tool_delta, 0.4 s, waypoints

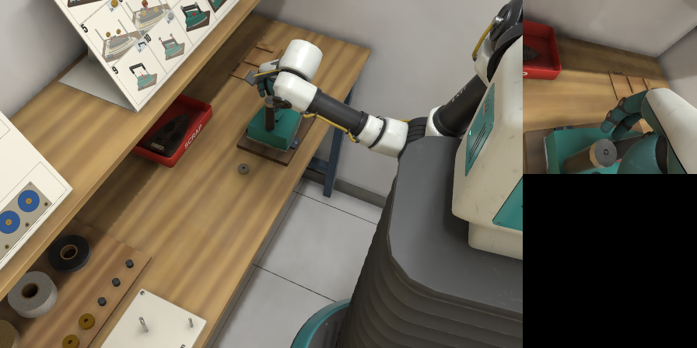R 30 865 897, 0 100 1, -40 -1 92, 43, tips 14 18 125, 24 75 125, 6 76 126, -9 39 62, -22 40 55. Base. Camera 1035, 1 79 61, 100 -1 0

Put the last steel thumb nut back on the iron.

R501500485500500498500t500500500i500500500m500500500r499501504l500499503 B500500500
